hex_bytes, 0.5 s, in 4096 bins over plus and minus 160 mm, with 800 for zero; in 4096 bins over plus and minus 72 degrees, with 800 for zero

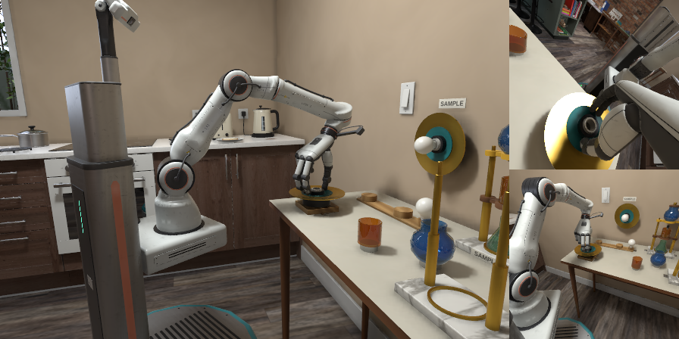R 213 285 1102, -1 100 0, -86 0 -51, 66, tips 21 22 176, 33 109 177, 9 109 178, -14 58 87, -31 56 78. Base. Camera 366, -1 19 98, 100 3 0

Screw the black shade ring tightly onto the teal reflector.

8128037E78078101608BE80C8667FF8037DD8087F47EE7FF8027FA81D805805824800800800
